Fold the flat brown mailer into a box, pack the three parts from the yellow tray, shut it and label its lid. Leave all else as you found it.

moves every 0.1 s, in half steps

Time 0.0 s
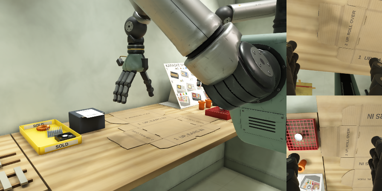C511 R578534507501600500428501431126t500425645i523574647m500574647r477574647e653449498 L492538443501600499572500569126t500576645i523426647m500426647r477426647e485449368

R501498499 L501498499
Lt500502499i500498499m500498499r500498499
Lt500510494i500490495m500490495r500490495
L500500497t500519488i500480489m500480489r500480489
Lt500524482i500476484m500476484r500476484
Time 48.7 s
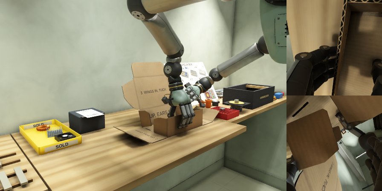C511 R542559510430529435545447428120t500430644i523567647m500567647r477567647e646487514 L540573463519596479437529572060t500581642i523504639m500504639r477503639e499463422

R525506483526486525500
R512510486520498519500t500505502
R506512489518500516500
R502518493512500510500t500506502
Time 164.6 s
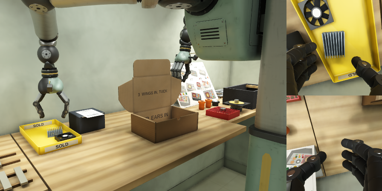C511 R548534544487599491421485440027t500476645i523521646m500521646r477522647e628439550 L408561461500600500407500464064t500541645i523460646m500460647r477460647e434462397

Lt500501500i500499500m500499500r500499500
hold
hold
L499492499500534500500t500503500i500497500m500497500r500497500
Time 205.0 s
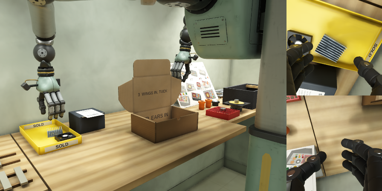C511 R548534544487599491421485440027t500476645i523521646m500521646r477522647e628439550 L405559460500600500420500560075t500546645i523454646m500454647r477454646e434457397

L510496502501414499500t500502500i500501500m500501500r500501500
L511500501499416499500t500495500i500504500m500504500r500504500
L511504503500418500500t500504500i500499500m500499500r500498500e499508511
L514510503500418500500
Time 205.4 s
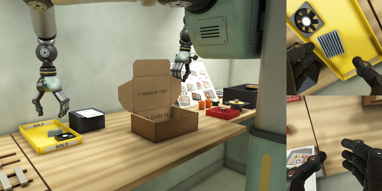C511 R548534544487599491421485440027t500476645i523521646m500521646r477522647e628439550 L407559460500600500400500493069t500543645i523457646m500457647r477457646e434460397

L513512502500422500500i500498500r500498500
L508510500500450500500
hold
hold
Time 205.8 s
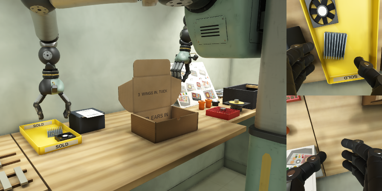C511 R548534544487599491421485440027t500476645i523521646m500521646r477522647e627439550 L409561461500600500410500457073t500546645i523456646m500456647r477455646e434462397

hold
hold
L499492499500534500500t500502500i500498500m500498500r500498500
L496486496500568500500t500504500i500496500m500496500r500496500
L495486494500584500500
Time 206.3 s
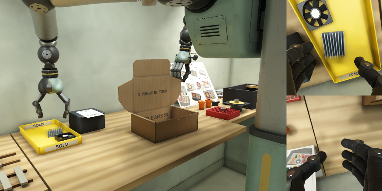C511 R548534544487599491421485440027t500476645i523521646m500521646r477522647e627438550 L408560461500600500402500481076t500548645i523454647m500454647r477454647e434461397

L495488494500584500500
L493492495500584500500
L494494497500584500500e499484511
L493500495499584501500
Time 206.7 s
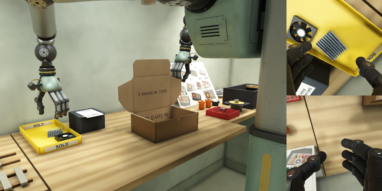C511 R548534544487599491421485440027t500476645i523521646m500521646r477522647e628439550 L406558460501600500409500542080t500550645i523452647m500452647r477452647e434457397

L492502497500584503500
L490508495501584501500
L492514494500578500500
L496510496500548500500
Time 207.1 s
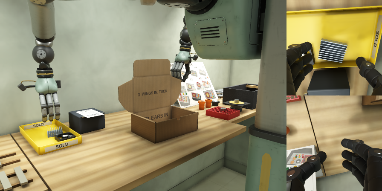C511 R548534544487599491421485440027t500476645i523521646m500521646r477522647e628439550 L404561459500600500450500587080t500550645i523452647m500452647r477452647e434456398

hold
hold
hold
hold
L504492502500464500500t500497500i500502500m500502500r500502500
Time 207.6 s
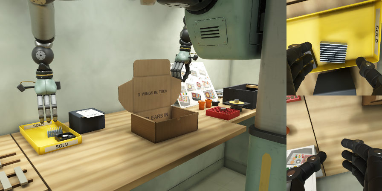C511 R548534544487599491421485440027t500476645i523521646m500521646r477522647e628439550 L404561459500600500457500590080t500550645i523452647m500452647r477452647e434456399

L507486502500428500500t500494500i500505500m500505500r500505500e500504503
L508486500500416500500e501504501
L510490502500414500500t500497500i500501500m500501500r500501500e503508503
L511494501500414500500t500487499i500506500m500506500r500506500e498508504
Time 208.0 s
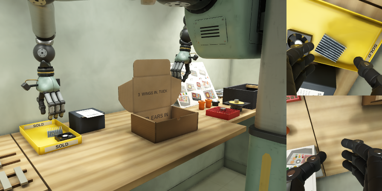C511 R548534544487599491421485440027t500476645i523521646m500521646r477522647e628439550 L405559460500600500414500552072t500545645i523456646m500456647r477456646e434457398

L510494502500414500500t500501500i500502500m500502500r500502500e503512503
L510498502501414499500t500497500i500503500m500503500r500503500e500512503
L513506502501414499500t500504500i500499500m500499500r500499500e501520501
L513510502500414500500e503522503
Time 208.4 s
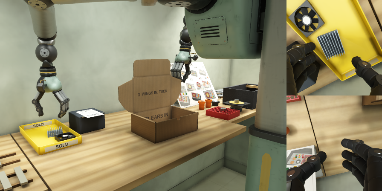C511 R548534544487599491421485440027t500476645i523521646m500521646r477522647e628439550 L407559461500600500401500490066t500542645i523458647m500458647r477458647e434460397

L513512502500420500500e501520507
L507508502500448500500e501512510
L504502499
hold
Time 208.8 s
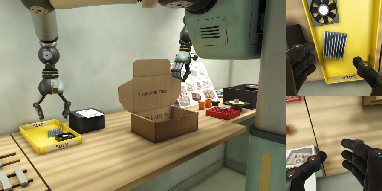C511 R548534544487599491421485440027t500476645i523521646m500521646r477522647e628439550 L408561461500600500412500453068t500544645i523458646m500458647r477458646e434462397

hold
L499492499500536500500t500502500i500499500m500498500r500499500
L494488497500572500500t500505500i500495500m500495500r500495500
L494486497500584500500t500506500i500494500m500494500r500494500
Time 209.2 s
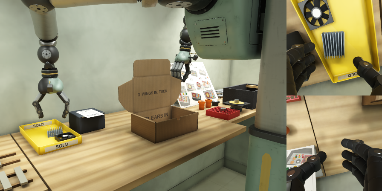C511 R548534544487599491421485440027t500476645i523521646m500521646r477522647e628439550 L408560461500600500402500478071t500545645i523457647m500456647r477456647e434461397

L496488496500584500500
L496492496500586500500
L495496494500586500500e501484510
L493500495500586503500e498482510
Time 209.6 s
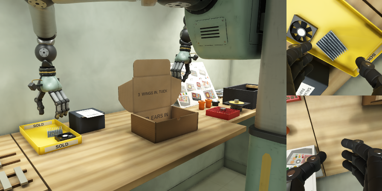C511 R548534544487599491421485440027t500476645i523521646m500521646r477522647e628439550 L406558460501600500409501541080t500549645i523452647m500452647r477452647e434458397

L493502495500586503500
L492508494500586500500
L492512494500580500500
L494510497500550500500
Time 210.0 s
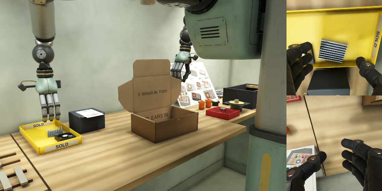C511 R548534544487599491421485440027t500476645i523521646m500521646r477522647e628439550 L404560459500600500444500583080t500549645i523452646m500452647r477452647e434456398

L500502497500518500500
L501498499
hold
L501496499500494500500t500497500i500502500m500502500r500502500
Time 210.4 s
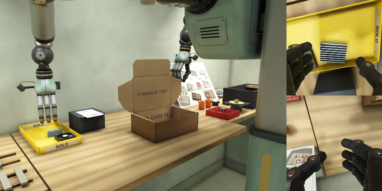C511 R548534544487599491421485440027t500476645i523521646m500521646r477522647e628439550 L404561459500600500457500590080t500549645i523452646m500452647r477452647e434456399

L506492500500464500500t500496500i500501500m500501500r500501500
L510488502500432500500t500491500i500504500m500504500r500504500
L511488501500418500500t500499500i500502500m500502500r500502500
L510488502500416500500t500496500i500504500m500504500r500504500
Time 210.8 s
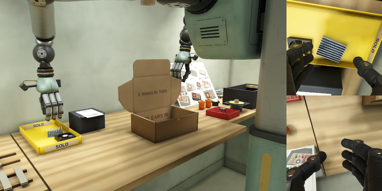C511 R548534544487599491421485440027t500476645i523521646m500521646r477522647e628439550 L405559459500600500424500566072t500544645i523454646m500454647r477454646e434457397

L510492502500414500500t500503500i500501500m500501500r500501500e501506504
L510496502500414500500t500502500e500506506
L511500501500416500500i500499500e501510504
L513502502501412499500
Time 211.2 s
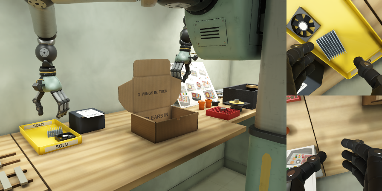C511 R548534544487599491421485440027t500476645i523521646m500521646r477522647e628439550 L407559460500600500400500507073t500546645i523456646m500456647r477456646e434459397

L511508503501414499500
L513516502500422500500
L508510503500450500500
L506502500
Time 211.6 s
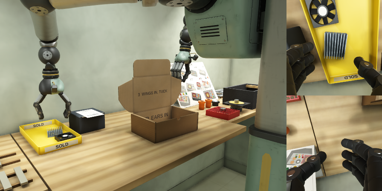C511 R548534544487599491421485440027t500476645i523521646m500521646r477522647e627439550 L409561461500600500409500458073t500546645i523455646m500456647r477456646e434462397

hold
hold
hold
hold
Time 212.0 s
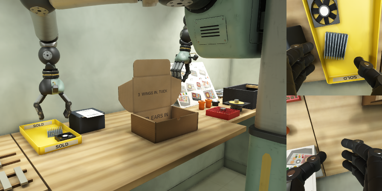C511 R548534544487599491421485440027t500476645i523521646m500521646r477522647e628439550 L409561461500600500411500455073t500546645i523455646m500456647r477456646e434462397

L497492497500536500500t500503500i500497500m500497500r500497500
L494486497500570500500t500504500i500496500m500496500r500496500
L493486495500584503500i500497500
L494488497500586503500e500478508
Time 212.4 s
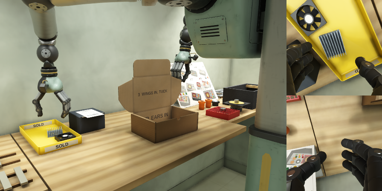C511 R548534544487599491421485440027t500476645i523521646m500521646r477522647e628439550 L407559460500600500400500502079t500549645i523452647m500452647r477452647e434460396

L493492495500586500500
L494494497500586500500
L493500495499584501500
L492504494499586501500
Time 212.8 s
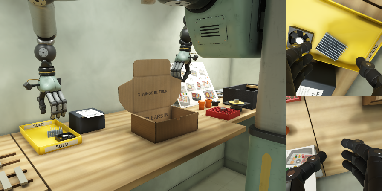C511 R548534544487599491421485440027t500476645i523521646m500521646r477522647e627439550 L406559460500600500421500562080t500550645i523452647m500452647r477452647e434457397

L489510494500586500500
L490512495500578500500
L494508497500550500500
hold
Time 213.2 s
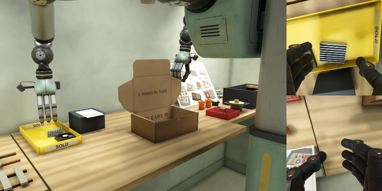C511 R548534544487599491421485440027t500476645i523521646m500521646r477522647e627439550 L403561459501600500457500590080t500550645i523452647m500452647r477452647e434456399

hold
hold
L507492499500464500500t500498500
L508486500500430500500t500493500i500503500m500503500r500503500
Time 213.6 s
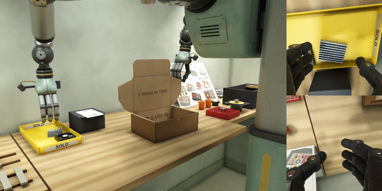C511 R548534544487599491421485440027t500476645i523521646m500521646r477522647e627439550 L404561459501600500448500585080t500549645i523452647m500452647r477452647e434456399

Re494500500 L510486502500418500500t500497500i500502500m500501500r500502500e500504500
L510488502500416500500t500497500m500502500e500504503
L510492502500416500500t500491500i500505500m500505500r500505500e500508503
L510494502500416500500t500501500i500501500m500501500r500501500
